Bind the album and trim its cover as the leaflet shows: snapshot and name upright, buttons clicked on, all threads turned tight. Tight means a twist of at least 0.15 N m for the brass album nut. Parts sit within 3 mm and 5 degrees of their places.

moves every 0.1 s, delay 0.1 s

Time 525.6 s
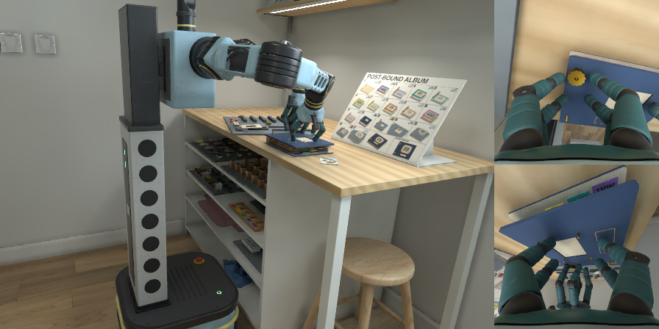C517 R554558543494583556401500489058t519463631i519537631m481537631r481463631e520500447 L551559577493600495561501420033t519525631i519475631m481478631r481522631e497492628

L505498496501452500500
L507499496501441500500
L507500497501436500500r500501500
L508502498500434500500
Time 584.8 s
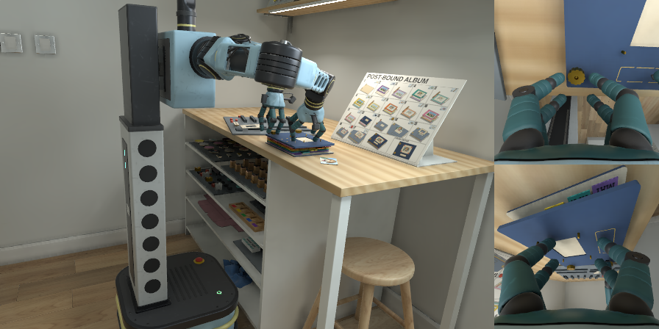C517 R554558543493583555401499490058t518463631i519537631m481537631r481463631e520500447 L527558565493600495553500415033t519525631i519476631m481476631r481524631e495487633

L508500495500426500500
L509500496500426500500
L510500498500426500500
L510500500500426500500
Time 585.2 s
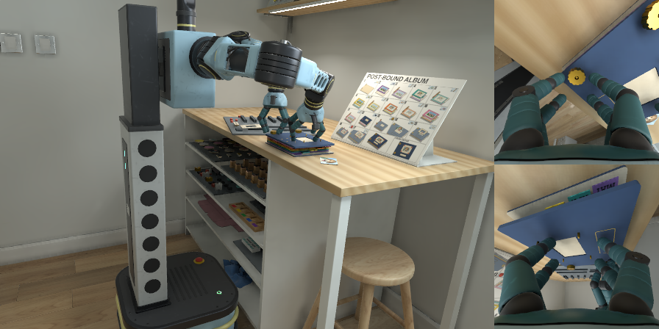C517 R554557543494583556401500490058t519463631i519537631m481537631r481463631e520500447 L530559564499600492598500481033t519525631i519476631m481476631r481524631e495484633

L510499503500426500500e498483493
L509500505500426500500e497482492
L508500507500426500500e497481491
L507501508500427500500e497482490
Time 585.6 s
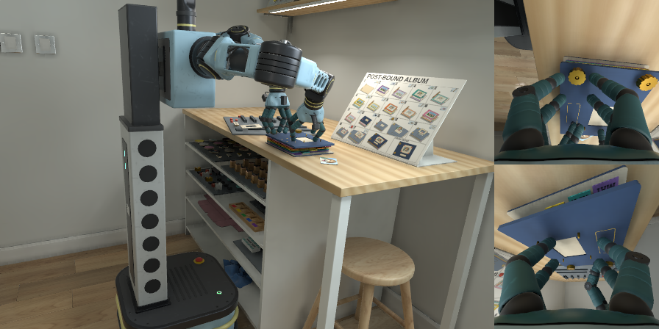C517 R554557543494583556401500490058t519463631i519537631m481537631r481463631e520500447 L534559564505600493581500559033t519525631i519476631m481476631r481524631e494479631

L505501509500430500500
L503501507500449500500
Rt500499500
L500500503500488500500
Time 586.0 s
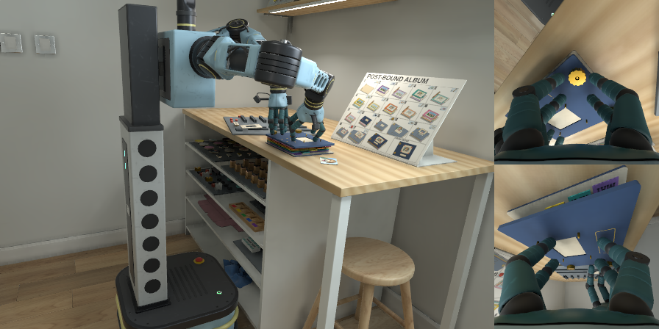C517 R554557543494583556401500490058t519463631i519537631m481537631r481463631e520500447 L535559567508600498522500598033t519525631i519476631m481476631r481524631e493473627

Ri500499500
hold
Ri500499500
Ri500500501 L500500500t500494500i500505500m500505500r500495500
hold
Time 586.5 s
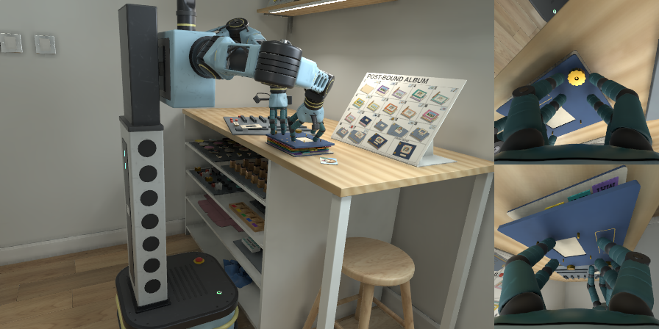C517 R554558543494583556401500490058t519463631i519537631m481537631r481463631e520500447 L535559567508600498518500598033t519525631i519476631m481476631r481524631e493473627

Lt500494500i500505500m500505500r500495500
Lt500497499i500504499m500504499r500496499
Lt500491497i500513496m500513496r500487496
Lt500488495i500517493m500517493r500483493
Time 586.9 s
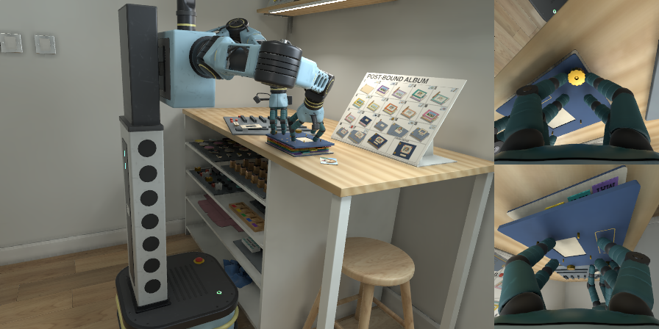C517 R554557543494583556401500490058t519463631i519537631m481537631r481463631e520500447 L536559567508600498518500598022t519519632i519480631m481481631r481519631e493473627

L499500499500503500500i500516494m500513495r500487495
L498500497500522500500
L496499494500544500500t500491497i500513495m500501500r500499500
L494499492500561500500t500492498i500512497m500500501r500500501
